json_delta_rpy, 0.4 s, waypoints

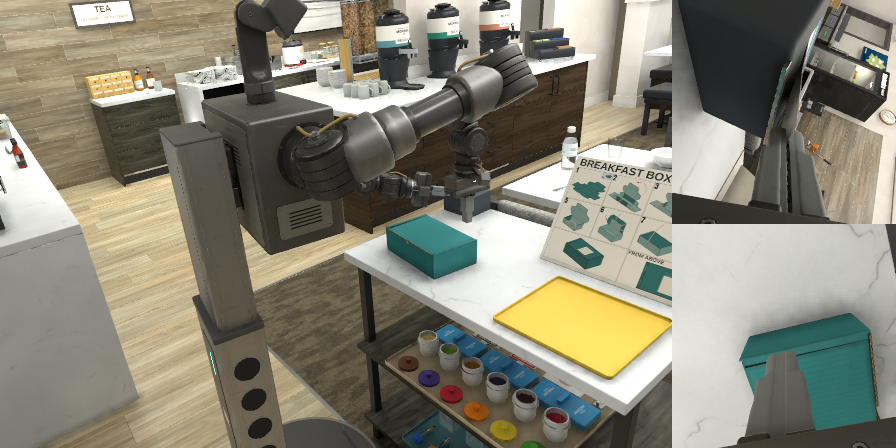R 523 -103 171, 0 0 -100, -100 1 0, 0. L 734 230 92, 87 -44 -21, 25 4 97, 0. Base. Camera -284 -1033 719, 38 83 -41, 88 -46 -10

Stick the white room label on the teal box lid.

{"right": {"position": {"x": -0.8, "y": -0.3, "z": 0.6}, "rotation": {"roll": 0.0, "pitch": -0.1, "yaw": 0.0}}, "left": {"position": {"x": -15.7, "y": -5.9, "z": 50.2}, "rotation": {"roll": 0.0, "pitch": 0.0, "yaw": -0.3}}}
